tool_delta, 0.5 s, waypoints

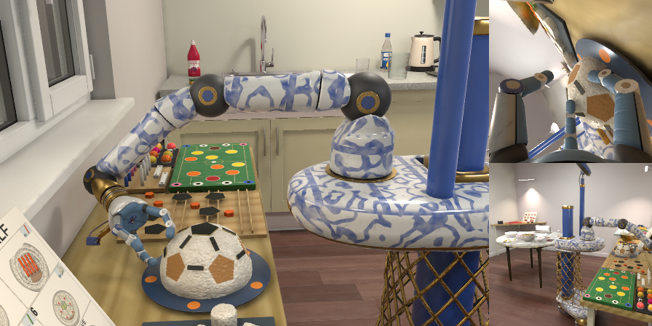R -194 456 869, 60 30 -74, 61 44 66, 62, tips 0 -38 147, 34 20 147, -34 20 147. Base. Camera 536, -1 31 95, 100 2 0

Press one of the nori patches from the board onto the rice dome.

R485523439521520498504t500498500i501501500m499501500 B500500500
